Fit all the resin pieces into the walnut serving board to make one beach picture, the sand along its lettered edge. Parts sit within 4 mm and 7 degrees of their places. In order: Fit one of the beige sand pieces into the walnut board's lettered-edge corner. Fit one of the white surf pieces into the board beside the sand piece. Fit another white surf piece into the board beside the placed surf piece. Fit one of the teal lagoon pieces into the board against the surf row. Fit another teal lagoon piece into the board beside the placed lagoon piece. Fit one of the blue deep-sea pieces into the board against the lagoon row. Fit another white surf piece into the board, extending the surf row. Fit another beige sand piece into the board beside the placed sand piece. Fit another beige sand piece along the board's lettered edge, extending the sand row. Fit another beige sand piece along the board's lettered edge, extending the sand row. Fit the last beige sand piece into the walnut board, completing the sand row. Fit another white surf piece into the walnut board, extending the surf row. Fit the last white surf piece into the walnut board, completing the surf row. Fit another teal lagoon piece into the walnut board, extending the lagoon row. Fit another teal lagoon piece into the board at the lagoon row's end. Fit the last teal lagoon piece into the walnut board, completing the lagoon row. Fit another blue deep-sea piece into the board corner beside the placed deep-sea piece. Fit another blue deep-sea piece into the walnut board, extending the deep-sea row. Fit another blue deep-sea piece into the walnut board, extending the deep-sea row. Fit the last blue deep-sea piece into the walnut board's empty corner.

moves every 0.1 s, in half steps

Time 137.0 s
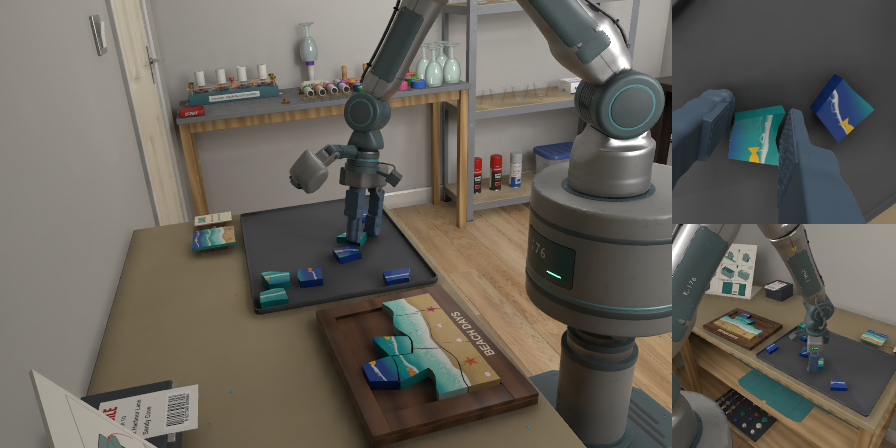C524 R497629510483597483432476430039e565489521

hold
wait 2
R502494500500500500496
R502476500
R503458495500498500500
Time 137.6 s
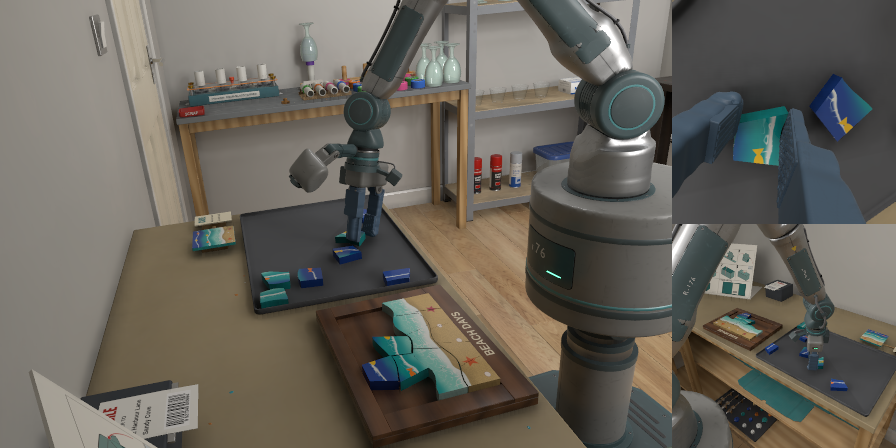C524 R497627510483597483433476430034e566488521

R506452478500488500500
R508462453500472500500
R515476411500446500500
R522488376500422500500
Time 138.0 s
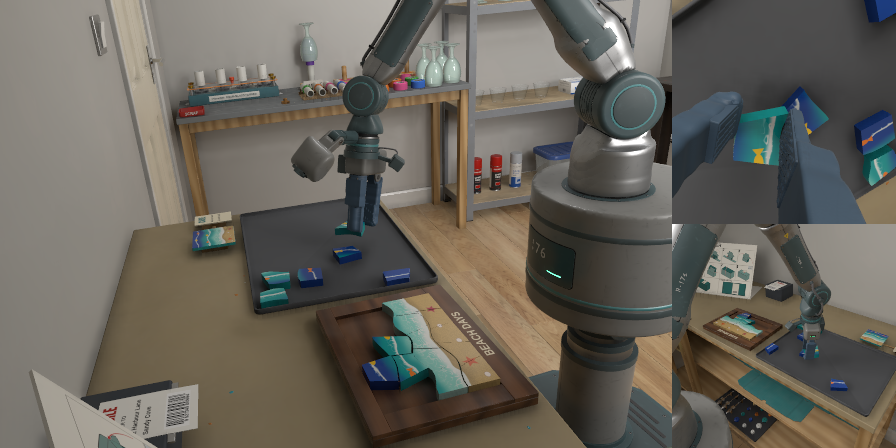C524 R499620500487597480449476417034e570485517

R529494359500408500500
R533496358500402498500
R536498363500400498500
R534498374498398498500
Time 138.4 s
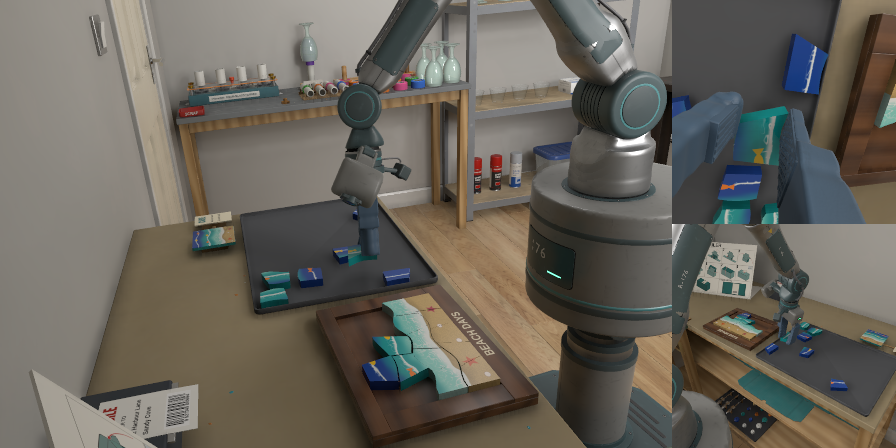C524 R505619471503598478514478404034e568488504

R530498385497398497500
R526496394499400496500
R518498402500400498500
R511498408498400500500
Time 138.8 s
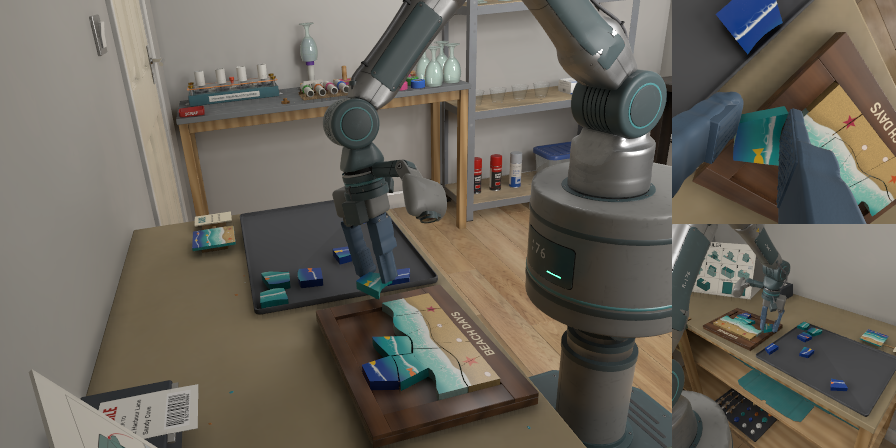C524 R511619448518597486576477439034e565495489

R503500418500404498500
R497502429500414498500
R495506448500436500500
R495506468500460500500
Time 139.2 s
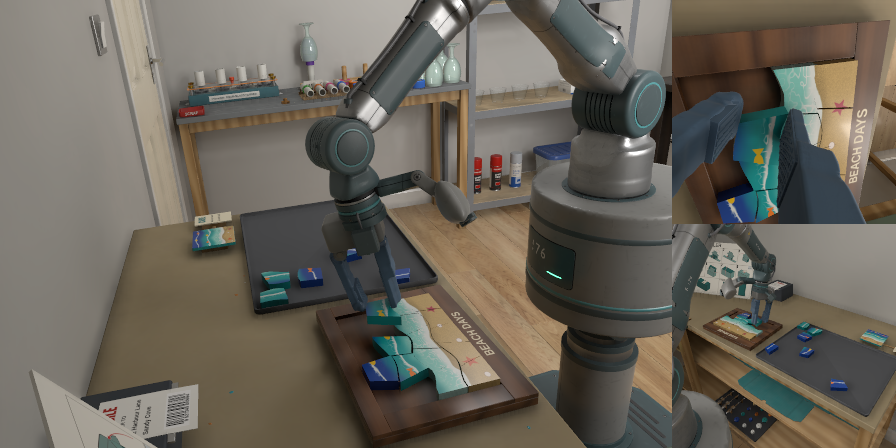C524 R511620432524597499597476495034e562504477

R497502486498480500500
R500500498498494500500
hold
hold
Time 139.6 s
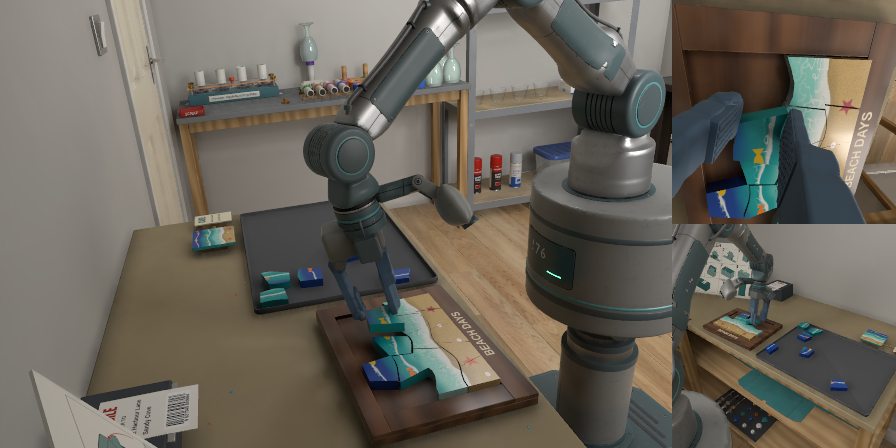C524 R510621430523597501597477503034e562506475

hold
hold
R501496504
hold
R501496504
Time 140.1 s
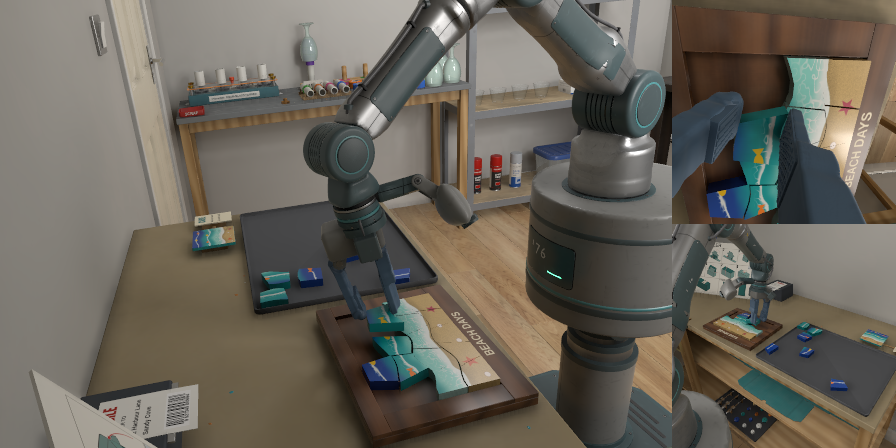C524 R510621430523597500597477503034e562506475

hold
hold
R501500504500502500500
R501504504502504500500
R502506502502504500500
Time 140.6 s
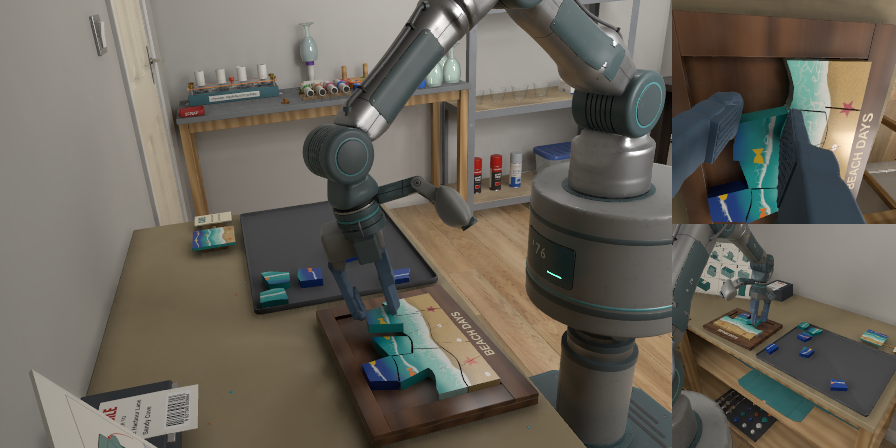C524 R510622431524597501597476501034e561506475

R502508500
R502508502
R506506499
R510504498
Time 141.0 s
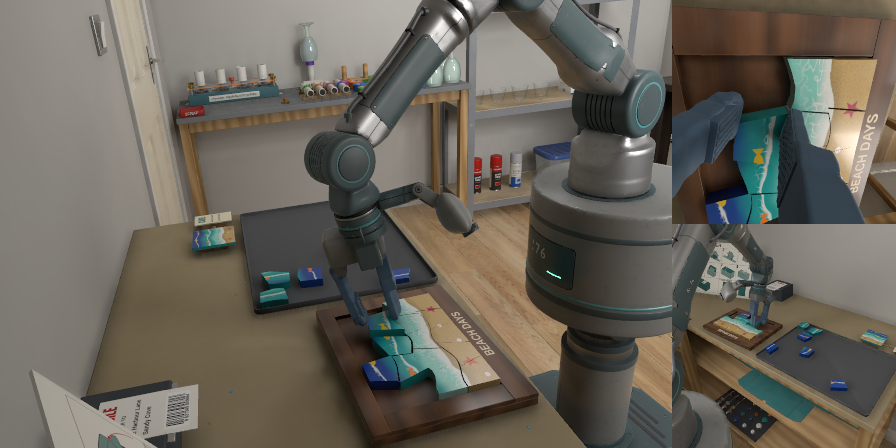C524 R511624430524597501597476501034e561507475

R508504498
R504506501
R502504502
R502502502500500500510
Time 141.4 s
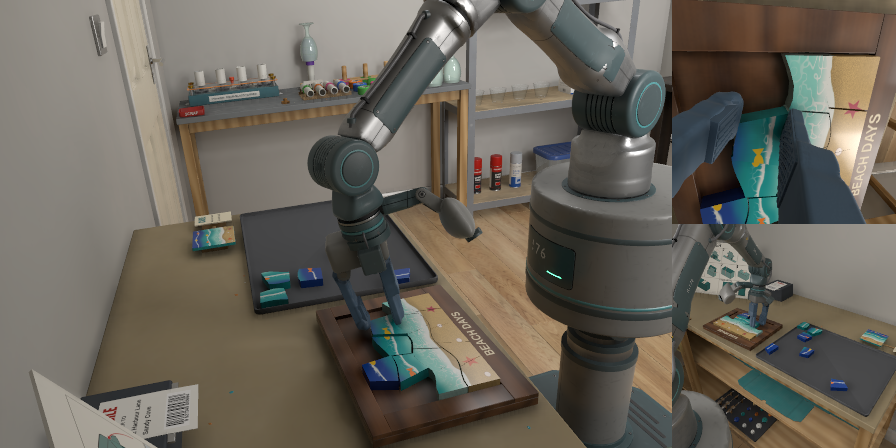C524 R511625430524597501597476501034e561507474

hold
R500498502
hold
hold
R501498504498500500493
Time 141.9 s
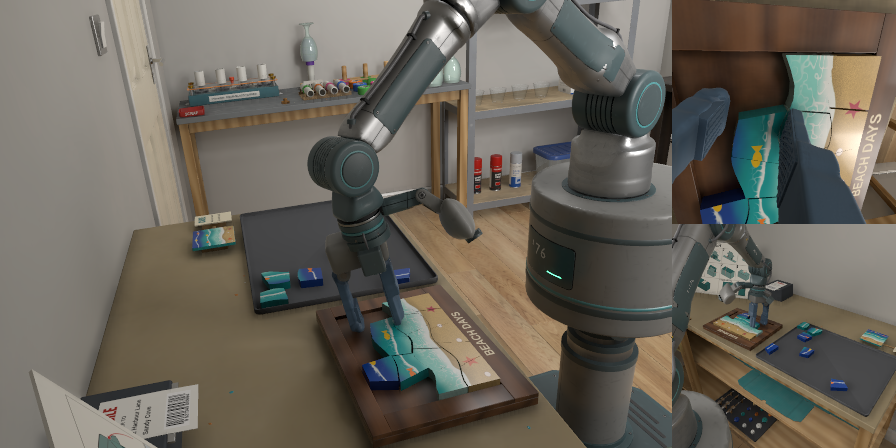C524 R511626430524597501597476501044e561508474

hold
hold
R502496502
hold
hold
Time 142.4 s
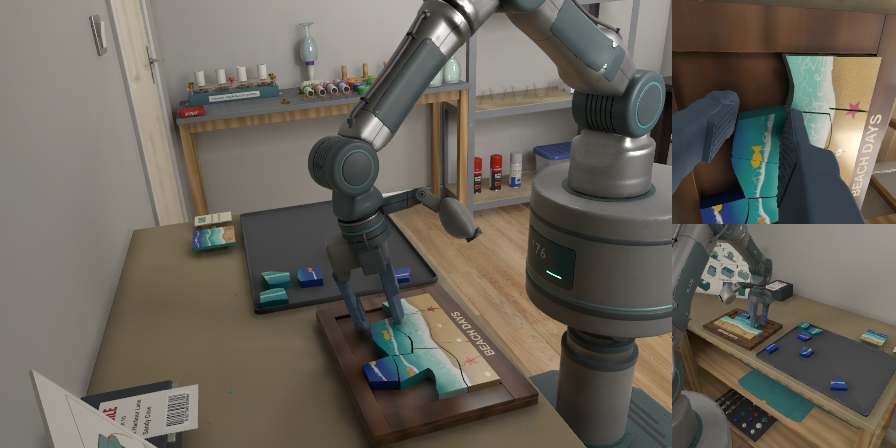C524 R511625430524597501597476501037e561507474

hold
R500484502
R500472502500502502463
R498470500500514502500
R494480499500530500500
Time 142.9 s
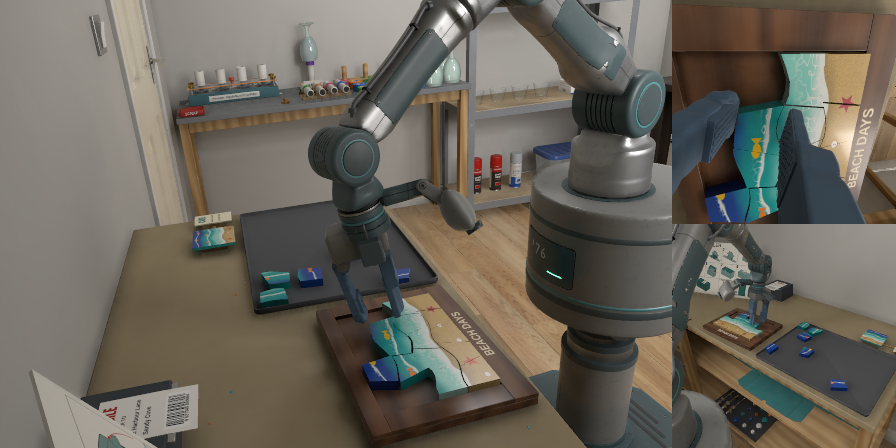C524 R511622430523597500597477497037e562505475

R482488500500556500500
R469494500498578500500
R457496501498594500500
R448498505498600500500
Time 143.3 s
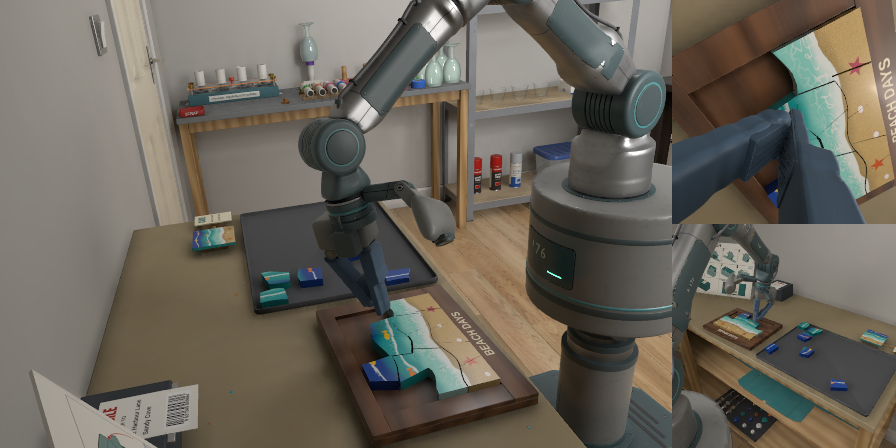C524 R505620429520597489582477448000e560505479

R439498511498602502500
R432496519498602502500
R426496526498602502500
R422498535499602504500
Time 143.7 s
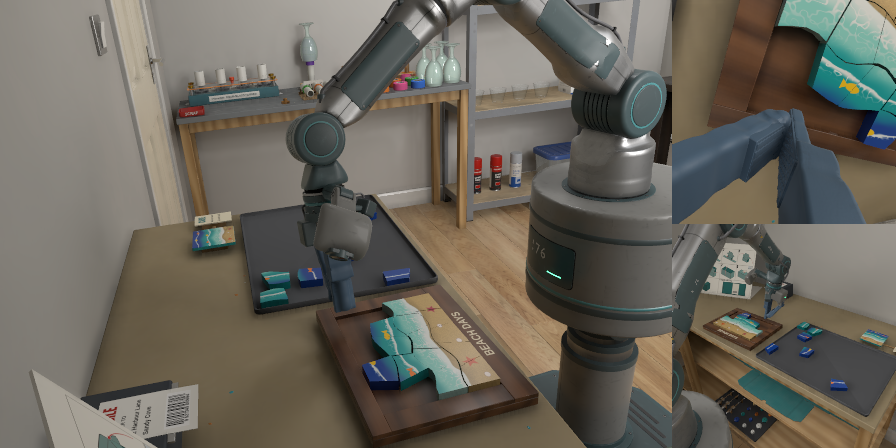C524 R490620433508597478525477406000e557505484

R420498548499602504500
R422496556499602504500
R423496568499604504500
R426496575501602504500
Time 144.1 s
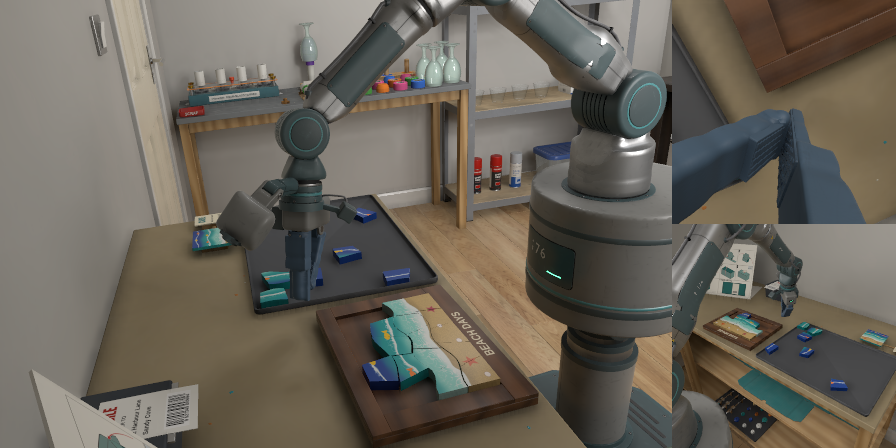C524 R473620444490597479454476415000e554505489

R434502582501598504500
R444508580501590504500
R463520563500568502500
R481524543502542502500
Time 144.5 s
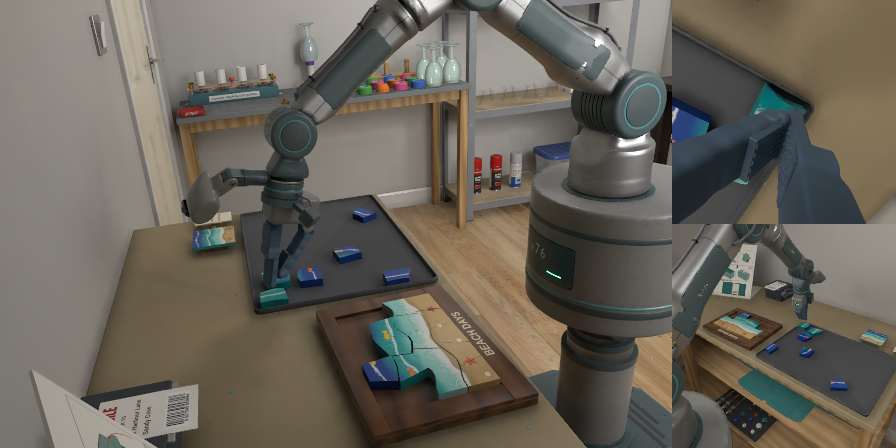C524 R461623459479597489412476459000e551507494

R494518522502520502500
R499504506
hold
hold
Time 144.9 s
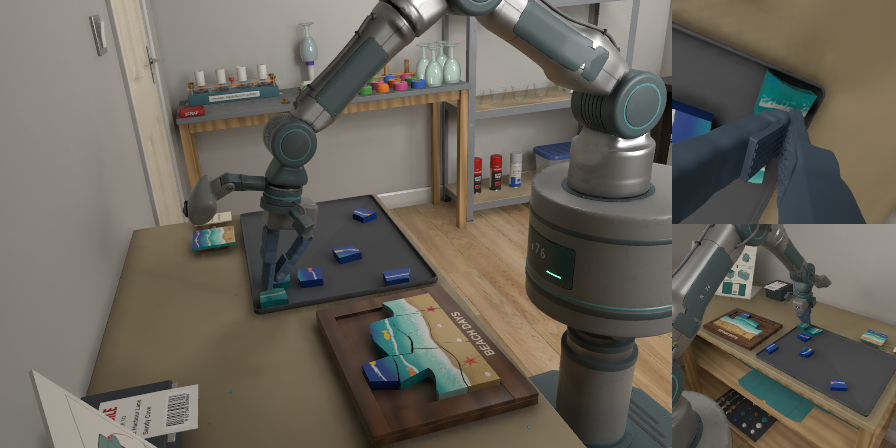C524 R460625462478597491409476467000e550509494

hold
hold
hold
R502498500
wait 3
R506506490
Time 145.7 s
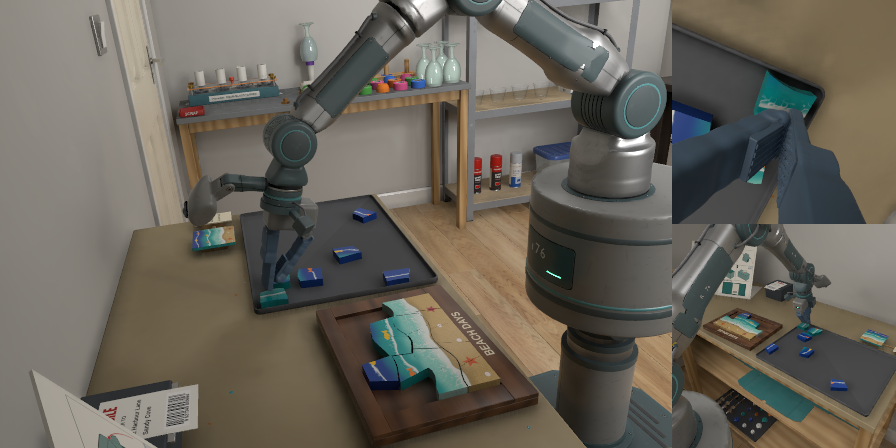C524 R460626462478597492409476467000e550509493

R511512483
R509514486
R505510495
R507504503
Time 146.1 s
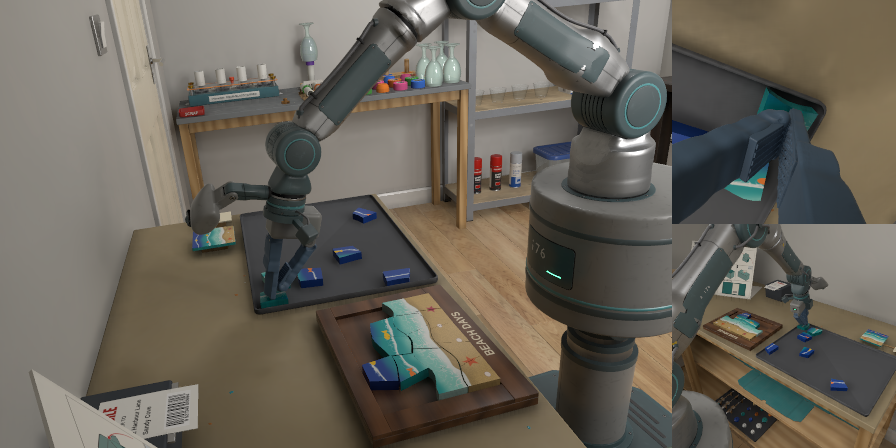C524 R461628459477597492409476467000e550510492

R513500505
R522500508
R528500508
R526500509
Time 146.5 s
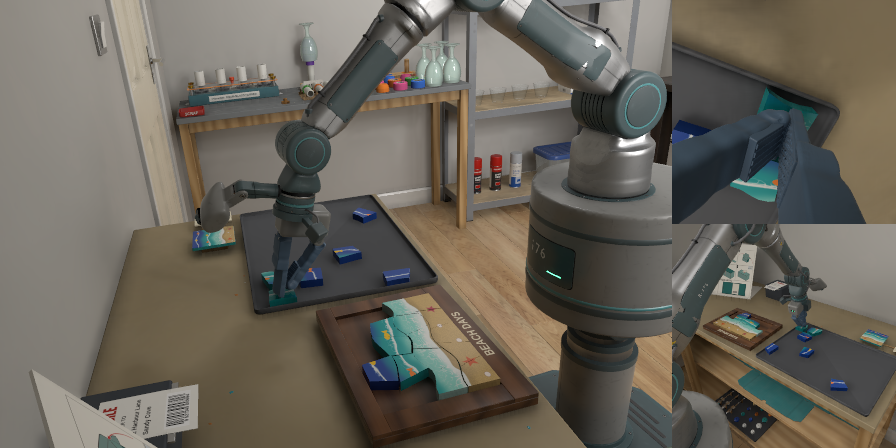C524 R466628461477597492409476467000e552507492

R518500506
R509500504
R505498503
R502488502
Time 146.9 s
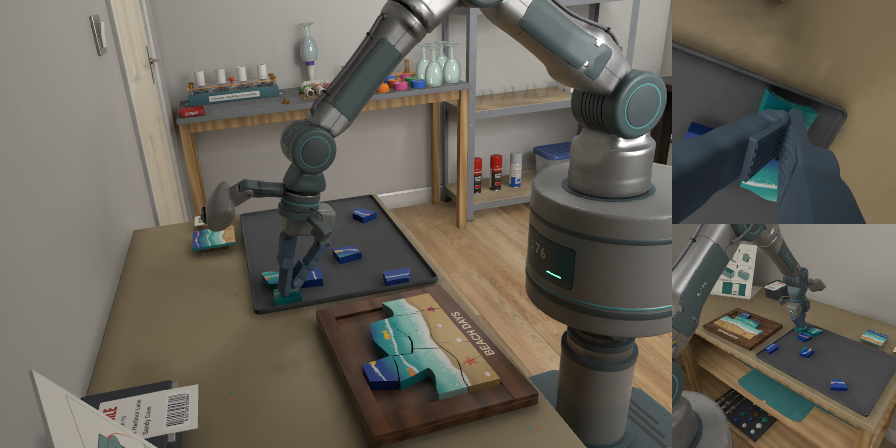C524 R467628461477597492409476467000e553506493

R502478500500496500500
R501468494500486502500
R503468485500468500540
R506476470502440498540
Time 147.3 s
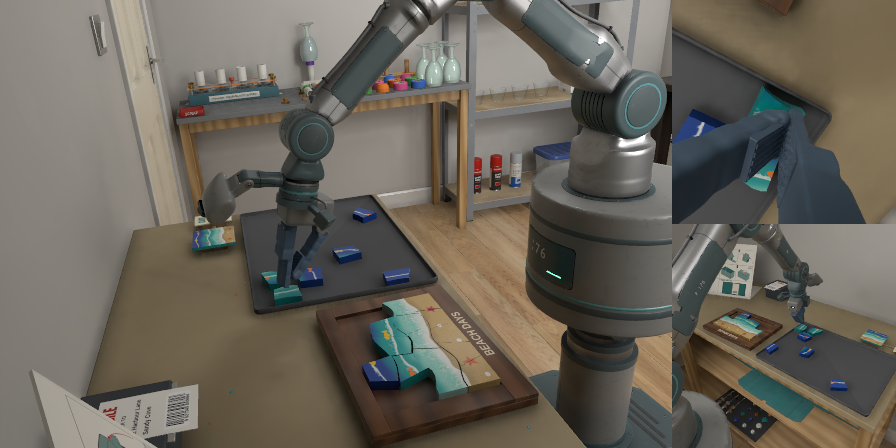C524 R467623459479597488416476452001e554504493

R510488459502414498540
R517496457502398498540
R525498464502392498500
R529498475500388498500
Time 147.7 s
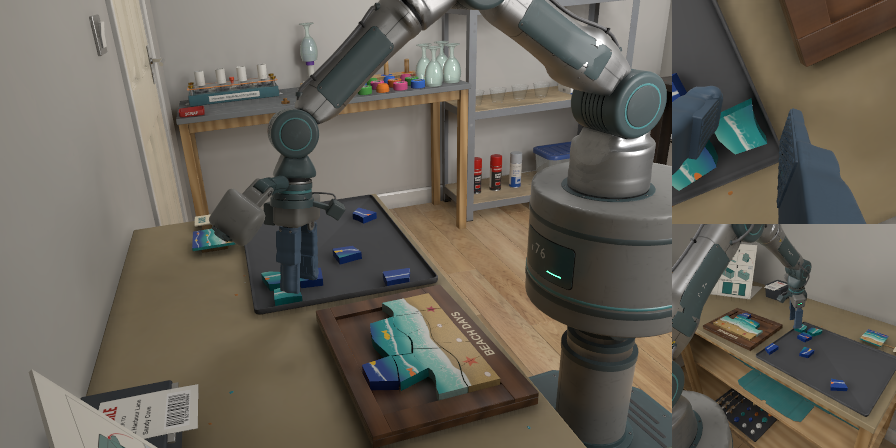C524 R471622450492598479471478407049e552506492

R530498485500388498500
R529498500502388498500
R526498509502388498500
R521498520502388498500
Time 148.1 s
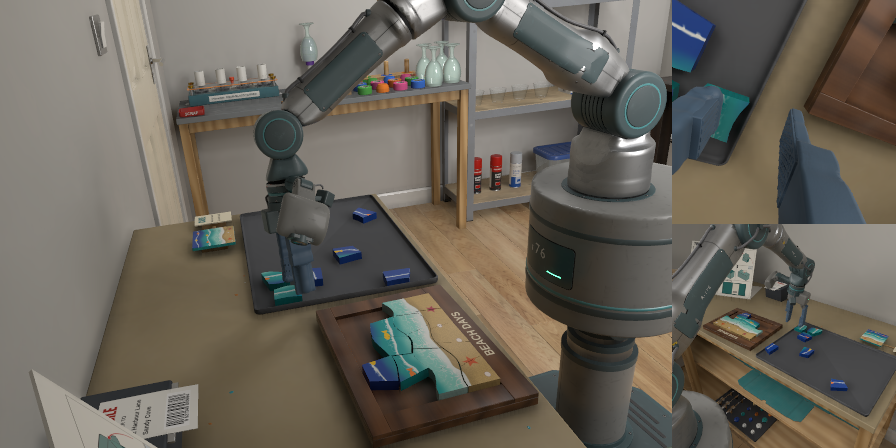C524 R477622450510598481549479415049e549511492

R514500528502388498500
R506498536502388500500
R496498540502390500500
R486498540502394500500
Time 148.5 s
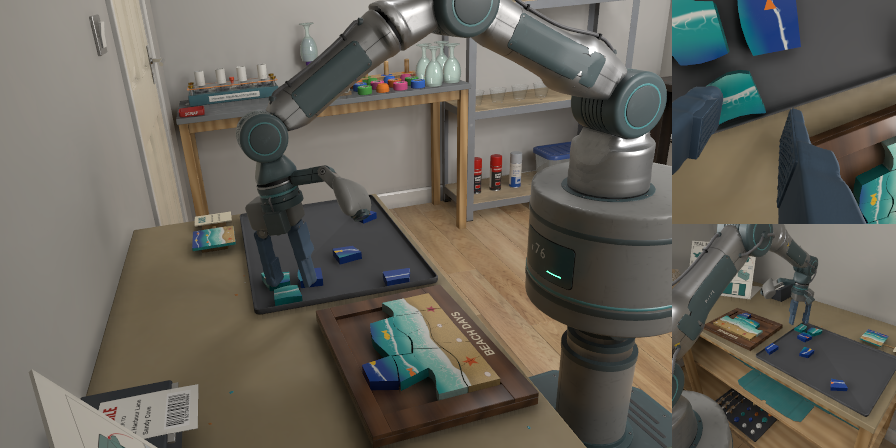C524 R477622457519598494595480477049e546516491

R481504537502402500500
R482506529502426500500
R488506519502454500500
R494502510502478500500
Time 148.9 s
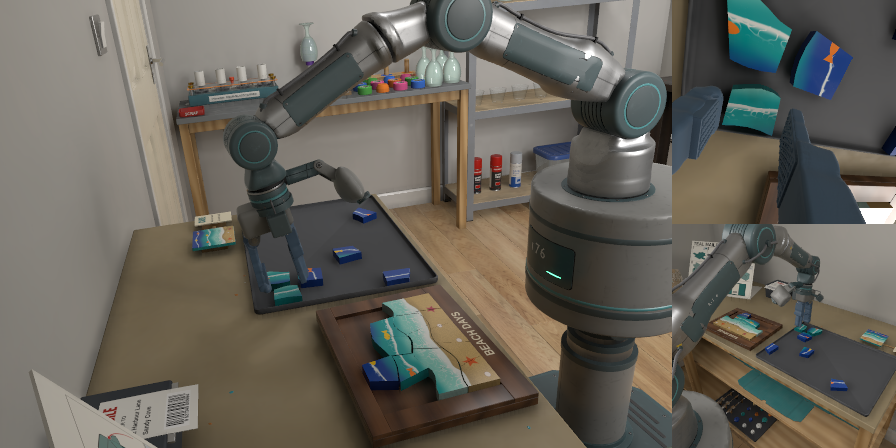C524 R473624463520598504595480524049e543521490

hold
hold
hold
R504510499498500502500
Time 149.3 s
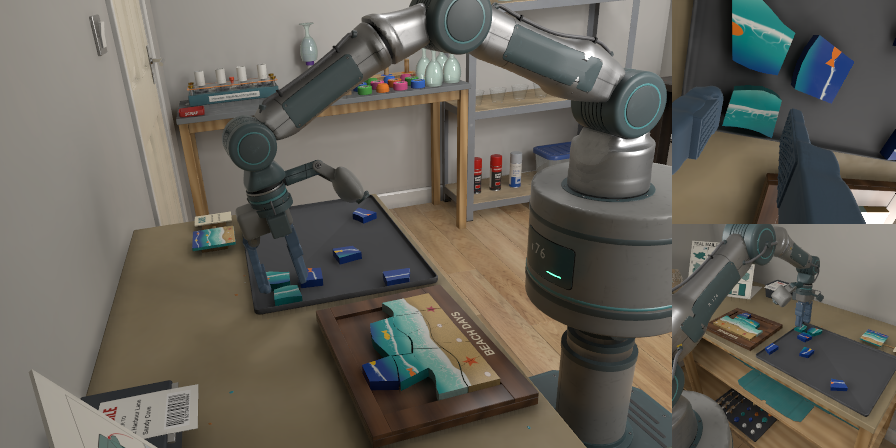C524 R473624463520598505595480525049e543522490

R503522497496500501500
R503522497
R500516500
hold
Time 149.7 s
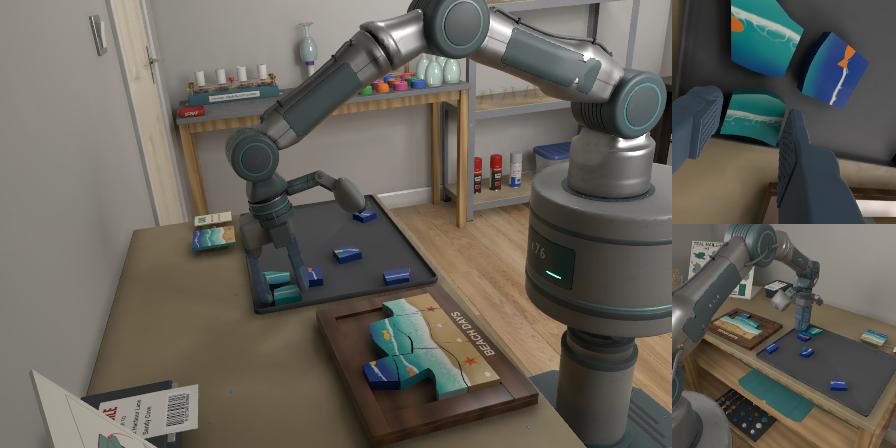C524 R473629462520598503595480525049e542524490

R502502502500500500491
hold
hold
hold
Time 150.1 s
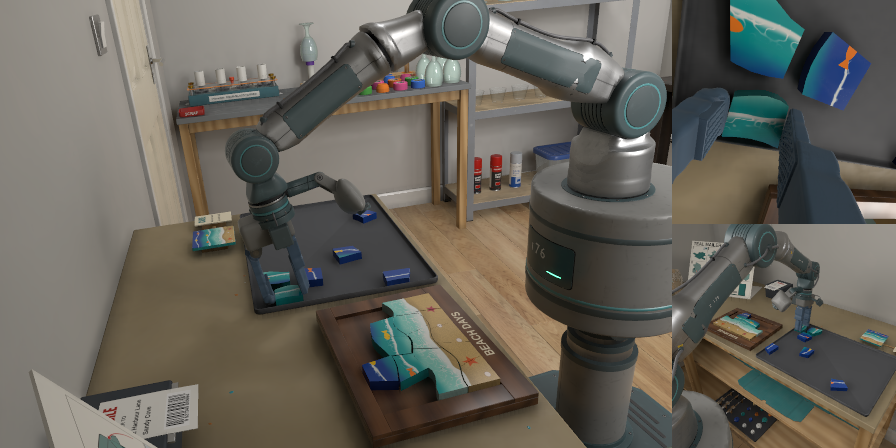C524 R473629462520598503595480525044e542524490

R502494502
R502476502
R506456499500502502495
R518450488500514502500
